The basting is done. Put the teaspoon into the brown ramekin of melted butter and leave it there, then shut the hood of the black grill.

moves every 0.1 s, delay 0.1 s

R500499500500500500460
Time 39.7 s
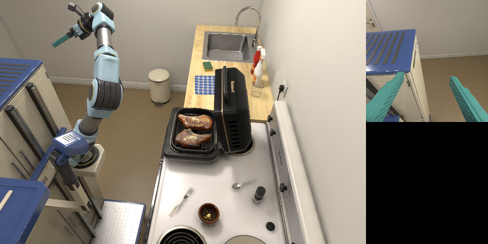C546 R360638500413550506515515598080e429642415

R504501504499501499460
R510504510497502498460
R520507517495505496463
R530511522493507493500
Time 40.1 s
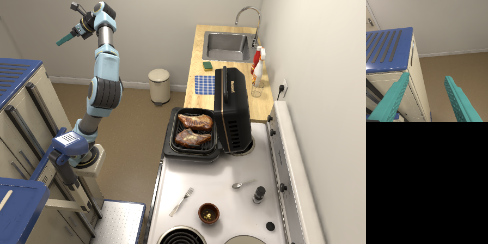C546 R365640504415553507519519596052e428640417

R537513523492509491500
R540514523491511490500
R541514521492512488500
R539514518493512488500
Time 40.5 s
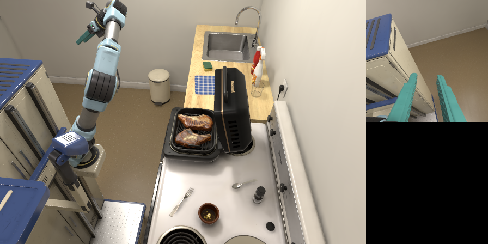C546 R382646514425566511537527589033e423637423

R539514516494513488500
R538513514495513488500
R538512512496514488500
R538512511496514488500
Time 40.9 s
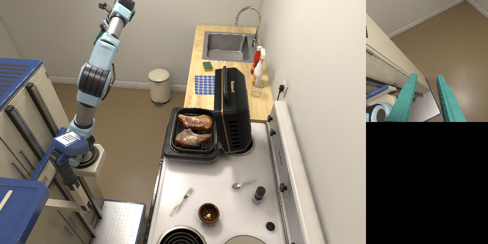C546 R399652521441578519559526577033e417634427

R538512509496514488500e490496505
R538512508497514488500e491496503
R538512506498514488500e489495501
R538512505498514488500e488495501
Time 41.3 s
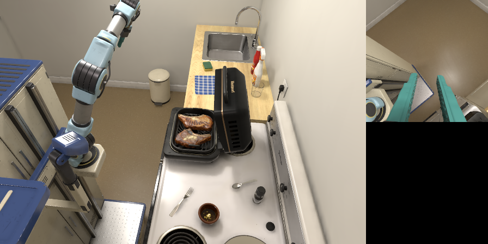C546 R416658524460588525577517561033e413632429

R538512503499515489500e488496500
R539511501499515490500e488496499
R540511498499515490500e487496499
R540512497500515489500e487495498
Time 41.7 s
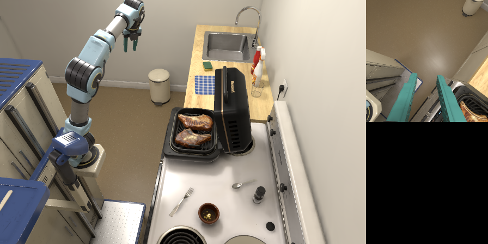C546 R434663525481593530591505542033e408630429

R541512494500516490500e486496497
R541512491500516491500e486496498
R541513488500516491500e486496498
R542513485501517492500e486496497
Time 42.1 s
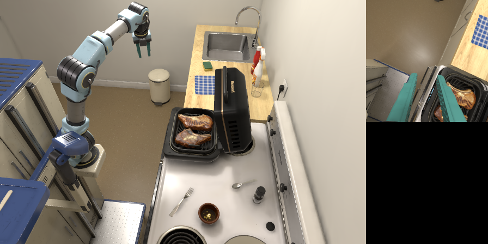C546 R452669521502595532598492518033e403629428

R542513481501517493500e485496499
R542514477500517494500e480495506
R542514473500518495500e477495511
R541514468501518496500e483497509
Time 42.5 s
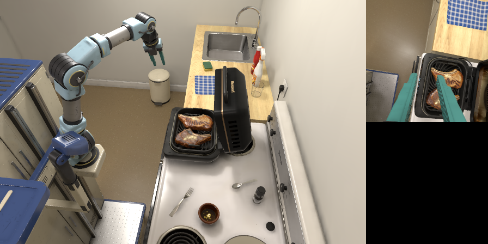C546 R471676511518594530598484492033e396627430

R539515464501518497500e490499505
R537515462500518498500e497500502
R534516461500518498500e500500498
R533516459501518498500e500500498
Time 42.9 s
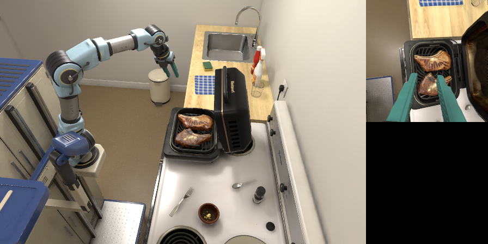C546 R487683495528593524592481465033e394627430

R531516458501517498500e501500498
R529516458501517498500
R528517456502517498500
R527518456502517498500
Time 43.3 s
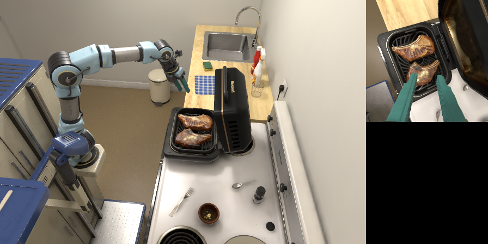C546 R501691476536591518579480442033e395627428

R526518456502517498500
R525519456503517499500
R524520456503516500500
R524521456503515500500
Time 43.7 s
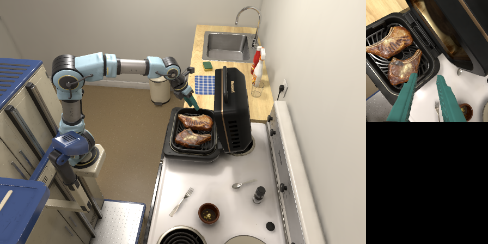C546 R512700456541590512561482423033e400628424

R524522458503515500500e517505495
R524523458503515500500
R525525461503514500500
R525527460504514500500
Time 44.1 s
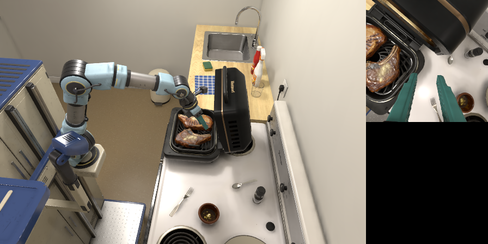C546 R523710438543590507542487410033e409631420

R526529463504512500500
R527529466503509500500e529513490
R527531469502505501500e532516490
R528534472501502502500e535520491
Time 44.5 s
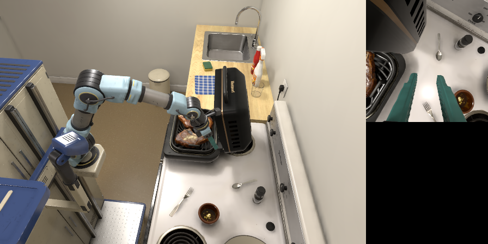C546 R535724422542590506530492405033e423637415

R529536475501500502500
R530536480501499502500
R531538482501499503500
R531540487501499503500
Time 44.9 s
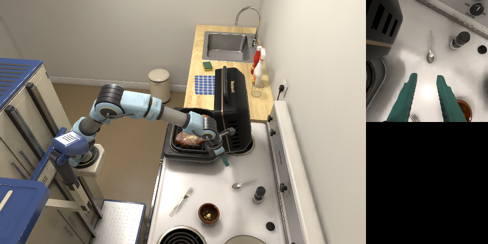C546 R548741413538592508530496405033e440650409

R532540492501499502500
R532540496501499502500
R532540500501500502500e535545497
R532540503501500501500e533548499
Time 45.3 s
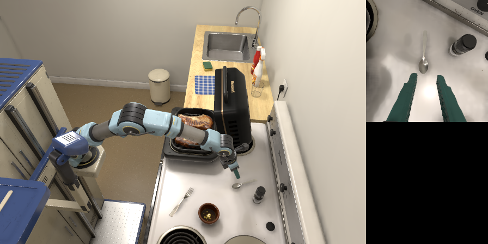C546 R563759410534594510532499405033e456669406

R531540507500499501500e531550504
R530539509500499501500
R526535509
R519528508
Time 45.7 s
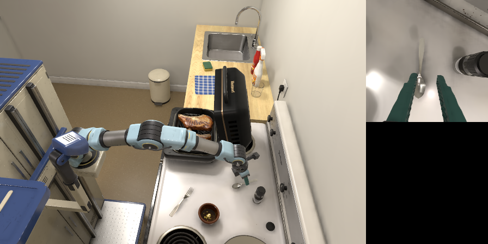C546 R576777413532594511533500405033e469692409

R512519506
R507513503
R503507502
hold
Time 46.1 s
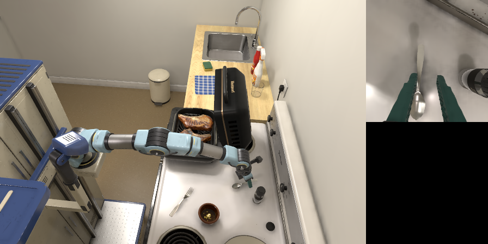C546 R580784415532594511533500405033e472701412

hold
hold
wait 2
R499497499
hold
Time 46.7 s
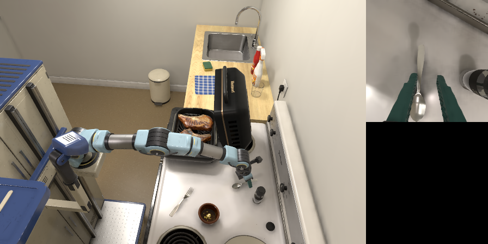C546 R580784415532594511532500405033e472700412

hold
hold
R499499500500500500491
R499501502
R498502503
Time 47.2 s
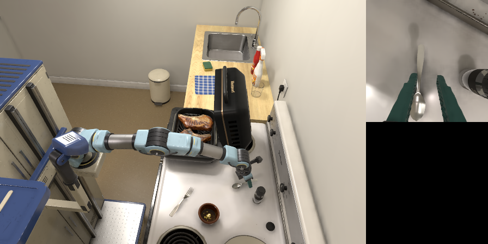C546 R580784415532594511532500405033e472700412

R498502504500499500500
R498502504
R498503504
R498502503500499500500
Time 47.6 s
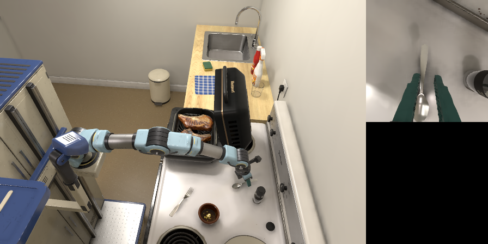C546 R579785417532594511533500406024e472700412

R499502503
R499503503
R499503503
R500503502500499500500
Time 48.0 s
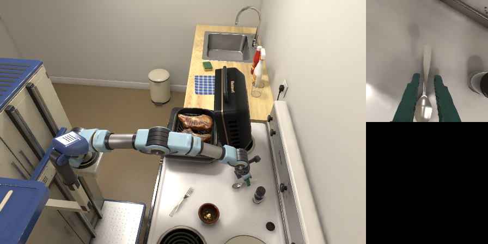C546 R579787418532594511534500406024e472700413

R500504501
R500504501
R500504501
R500504500
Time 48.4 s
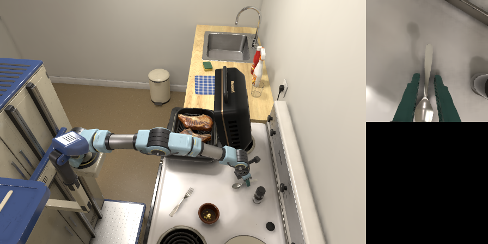C546 R579789419532594512535500406024e473703413

R499504500
R499499500
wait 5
R499499500500500500496
hold
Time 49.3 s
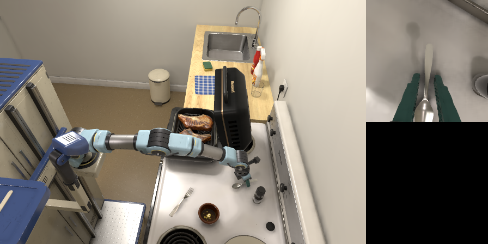C546 R579789419532594512535500406024e473703413

R500499500500500500496
hold
R499499500500500500496
hold
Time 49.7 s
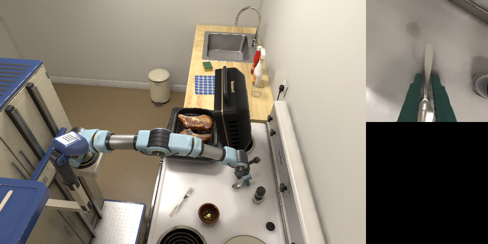C546 R579789419532594512535500406014e473703413

R500499499500500499497
hold
R499499500500500500497
hold
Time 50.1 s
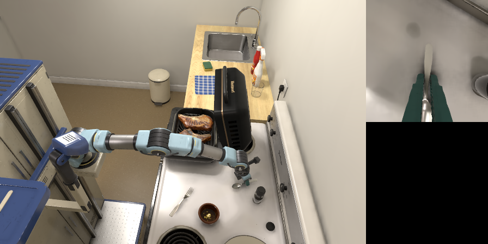C546 R580789419532594512535500406009e473703413

hold
R498497499
R497493498
R493489493500501499500
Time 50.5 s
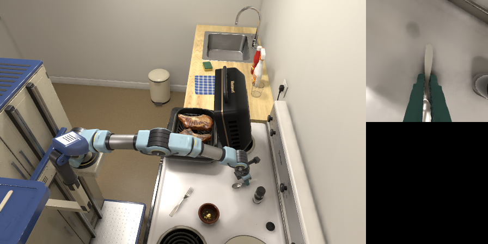C546 R579789419532594512535500406009e473701413

R488486488499503497500
R482482482498507493500
R476480477498510489500e475442498
R473481475498511487500e474445507
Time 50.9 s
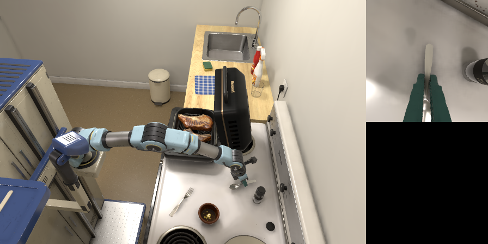C546 R573783413540591507528496404009e465682410

R472482475498512487500e475454511
R473483477499512487500e477462509
R473484477499512486500e478468504
R473485479499512486500e478474495
